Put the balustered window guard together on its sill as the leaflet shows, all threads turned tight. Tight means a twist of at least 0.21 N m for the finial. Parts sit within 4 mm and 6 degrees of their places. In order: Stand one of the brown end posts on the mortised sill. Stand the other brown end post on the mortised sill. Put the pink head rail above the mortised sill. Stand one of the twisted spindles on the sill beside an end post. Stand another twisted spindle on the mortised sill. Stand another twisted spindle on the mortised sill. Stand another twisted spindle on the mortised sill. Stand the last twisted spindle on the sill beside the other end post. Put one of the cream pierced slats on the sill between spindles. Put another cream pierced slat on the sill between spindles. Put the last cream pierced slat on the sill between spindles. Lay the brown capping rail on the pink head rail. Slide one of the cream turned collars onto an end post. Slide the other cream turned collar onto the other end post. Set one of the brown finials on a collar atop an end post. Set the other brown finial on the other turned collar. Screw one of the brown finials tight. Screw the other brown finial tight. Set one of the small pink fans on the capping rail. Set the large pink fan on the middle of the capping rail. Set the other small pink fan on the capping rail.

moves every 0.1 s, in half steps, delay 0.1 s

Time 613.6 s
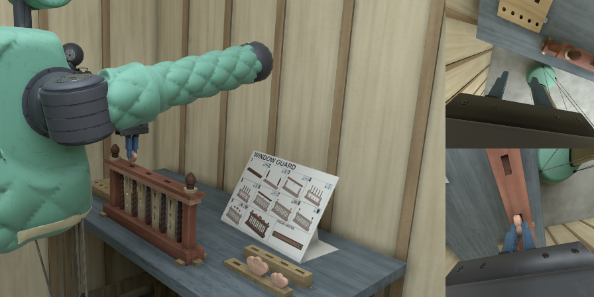C512 R426599646500600500425500434011e523508573 L363568685500600500575500434047e246550653

hold
R497502495
R499508491
R501512492500502500500
R502514494
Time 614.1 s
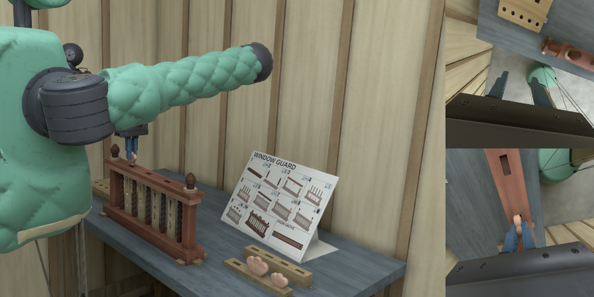C512 R426601645500600500425500434011e523509573 L362568685500600500575500434047e246550653

R499514496
R499512497
hold
hold
hold
R499498496500500500515
